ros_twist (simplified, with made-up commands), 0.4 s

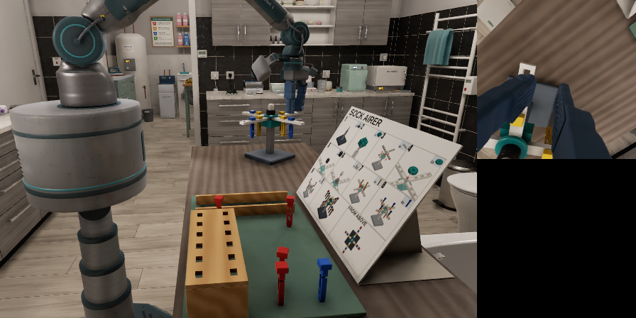R 669 -123 220, -2 -2 -100, -98 -21 2, 26. Base. Camera -20 -1060 413, 43 85 -31, 89 -46 -1

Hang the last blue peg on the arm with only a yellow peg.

twist: {linear: {x: -0.135, y: -0.223, z: -0.036}, angular: {x: -0.13, y: 0.03, z: -0.21}}
gripper: {position: 0.031}
cmd_vel: {linear: {x: 0.000, y: 0.000}, angular: {z: 0.000}}
